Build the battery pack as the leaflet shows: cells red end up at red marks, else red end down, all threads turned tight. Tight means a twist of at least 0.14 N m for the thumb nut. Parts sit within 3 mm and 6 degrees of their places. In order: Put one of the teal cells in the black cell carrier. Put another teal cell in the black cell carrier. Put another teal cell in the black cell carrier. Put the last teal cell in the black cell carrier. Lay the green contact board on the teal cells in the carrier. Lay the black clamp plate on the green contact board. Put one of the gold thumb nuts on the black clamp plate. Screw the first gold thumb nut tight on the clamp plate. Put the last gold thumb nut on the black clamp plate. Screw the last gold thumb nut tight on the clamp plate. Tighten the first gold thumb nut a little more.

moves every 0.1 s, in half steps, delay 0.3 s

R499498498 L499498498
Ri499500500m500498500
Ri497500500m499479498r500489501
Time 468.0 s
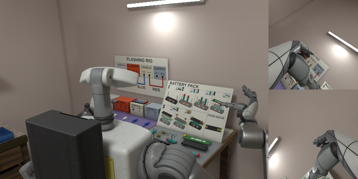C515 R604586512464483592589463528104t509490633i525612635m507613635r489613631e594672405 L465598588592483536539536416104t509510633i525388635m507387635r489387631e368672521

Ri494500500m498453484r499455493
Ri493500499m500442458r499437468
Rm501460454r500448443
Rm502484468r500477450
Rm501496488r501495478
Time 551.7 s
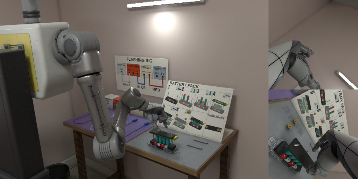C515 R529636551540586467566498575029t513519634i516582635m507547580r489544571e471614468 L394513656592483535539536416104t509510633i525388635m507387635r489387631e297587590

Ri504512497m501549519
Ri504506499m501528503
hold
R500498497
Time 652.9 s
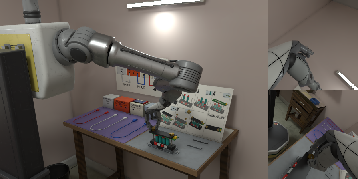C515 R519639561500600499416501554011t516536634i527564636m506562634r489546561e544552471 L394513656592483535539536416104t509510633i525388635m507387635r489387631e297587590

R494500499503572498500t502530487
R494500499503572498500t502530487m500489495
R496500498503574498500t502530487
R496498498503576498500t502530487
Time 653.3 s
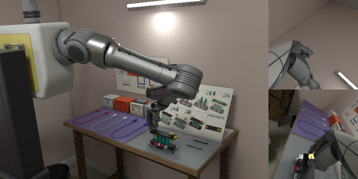C515 R519639561500600498455502589011t516537634i527565636m506562634r489546560e540555459 L394513656592483535539536416104t509510633i525388635m507387635r489387631e297587590

R497498500500566497500t502530487
R496498501500550497500t502530487i496481492
R496498501500530497500t502530487
Rt502530487
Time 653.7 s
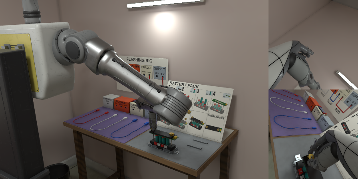C515 R519639560499600500506501600011t516537634i527564636m506562635r489546560e526574449 L394513656592483535539537416104t509510633i525388635m507387635r489387631e297587590

Rt501530487
Rt501530487m500490495
Rt501530487
R497500500500514500500t501530487
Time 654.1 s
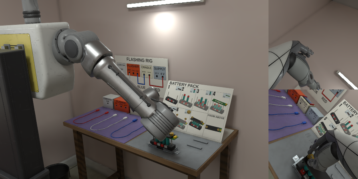C515 R519639560500600500530500595010t516537634i528564636m506562635r489546560e517584448 L394513656592483535539536416104t509510633i525388635m507387635r489387631e297587590

R496500501500532500500t501530487
R496500501500530500500t501530487
R496500501499516498500t501530487
Rt501530487
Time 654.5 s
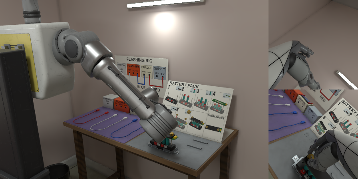C515 R519639560500600500537500593010t516537634i528564636m506562635r489546560e516585448 L394513656592483535539536416104t509510633i525388635m507387635r489387631e297587590

Rt501530487
Rt501530487
Rt501530487i494481492
R496500501500514500500t501530487
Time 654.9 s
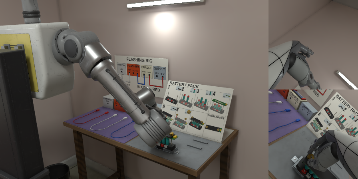C515 R518639560500600500546500589010t516537634i528563636m506562635r489546560e511590450 L394513656592483535539536416104t509510633i525388635m507387635r489387631e297587590

R496500501500532500500t501530487
R497500500500530500500t501530487
Rt501530487
R497500500499504498500t501530487
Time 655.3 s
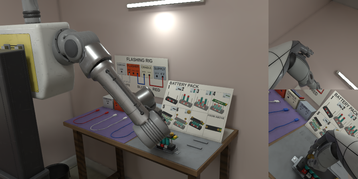C515 R518639561500600500552500585011t516536634i526564636m506562634r489546560e510591450 L394513656592483535539536416104t509510633i525388635m507387635r489387631e297587590

Rt501530487m500491496
Rt501530487
Rt501530487
R497500500500502500500t501530487
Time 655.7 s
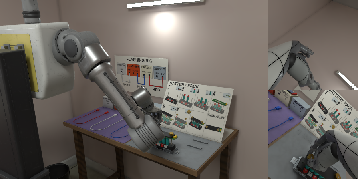C515 R518639561500600500561500580011t516536634i526564636m506562634r489546560e506595452 L394513656592483535539536416104t509510633i525388635m507387635r489387631e297587590

R498500501500514500500t501530487
R498500501500532500500t500530487
R496500501500530500500t500530487
R496500501500516500500t500530487
Rt500530487
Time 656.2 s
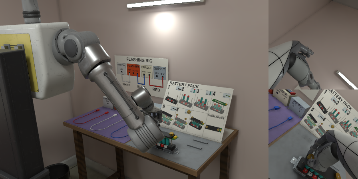C515 R519639561500600500564500577011t516536634i526564636m506562635r489546560e504597453 L394513656592483535539536416104t509510633i525388635m507387635r489387631e297587590

Rt500530487
Rt500530487
Rt500530487
R497500500499514498500t500530487
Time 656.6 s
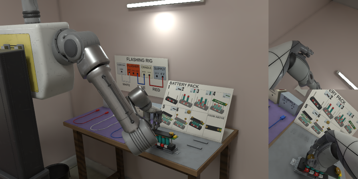C515 R518639561500600500573500568011t516536634i526564636m506562635r489546560e500600455 L394513656592483535539536416104t509510633i525388635m507387635r489387631e297587590

R497500500499532498500t500530487
R497500500500532500500t500530487
Rt499530487
Rt499530487
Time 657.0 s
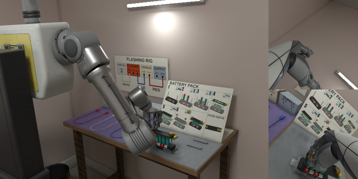C515 R518639561500600500576500565011t516536634i526564636m506562635r489546560e499601456 L394513656592483535539536416104t509510633i525388635m507387635r489387631e297587590

R498500501500502500500t499530487
Rt499530487
R497500500500516500500t499530487
R497500500500532500500t499530487
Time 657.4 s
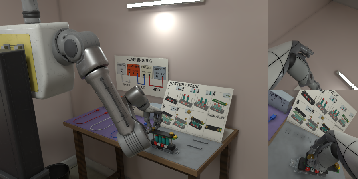C515 R518639561500600500584500555011t516536634i526564636m506562635r489546560e495604459 L394513656592483535539536416104t509510633i525388635m507387635r489387631e297587590

R496500501499532498500t499530487
Rt499530487
Rt499530487
Rt498530487
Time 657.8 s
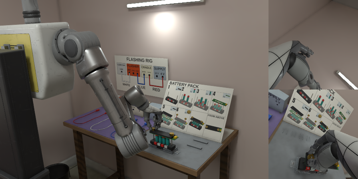C515 R518639560500600501589500545011t516536634i526564636m506563635r489546560e491607462 L394513656592483535539536416104t509510633i525388635m507387635r489387631e297587590

Rt498530487
R500500500498514501500t498530487
R498500501500534500500t498530487
R497498500500532500500t498530487
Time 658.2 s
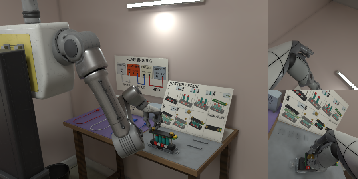C515 R518639561501600500592499539011t516536634i526564636m506563635r489546560e489608464 L394513656592483535539536416104t509510633i525388635m507387635r489387631e297587590

R497500500500516500500t498530487e490506520
R497500500t498530488
Rt498529488m500488495
Rt498529487m500487494
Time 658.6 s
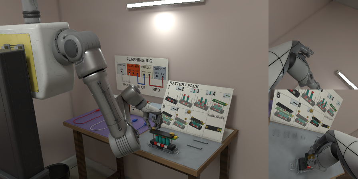C515 R518639561500600500597500524011t516536634i526564636m506564635r489546560e485611469 L394513656592483535539536416104t509510633i525388635m507387635r489387631e297587590

Rt497529487
Rt497526489i496483493m500488495
Rt498512496i498492497m500495498
Rt500500501i501500500m500500501
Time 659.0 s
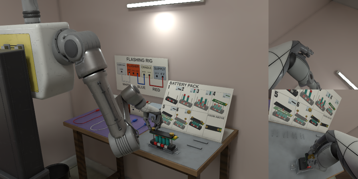C515 R518639561500600500598500522011t516537634i526563636m506564635r489546560e485611470 L394513656592483535539536416104t509510633i525388635m507387635r489387631e297587590

R500498500500496500500t500499500i500501500m500501500
R500498500500494500500i500501500
R499498498500488500500t500500499i499501500m500501499
R500496497501482502500t500499500i500502500m500502500
R500494497501466502500t499495500i499506500m500506500r500499502
R500492497500446500500t499493499i500508499m501507499r500499505e555466450
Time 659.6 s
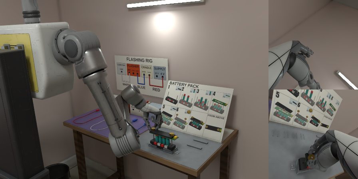C515 R518639561501600500597499524016t516534634i527565636m505566636r489546560e486610469 L394513656592483535539536416104t509510633i525388635m507387635r489387631e297587590

R501494494500432500500t499495500i500505500m501504500r500497507e573450437
R501498494500424503500t500499500i500502500m501501500r500498507
R501500494500420503500r500499505
R500498497501420502500r500500503
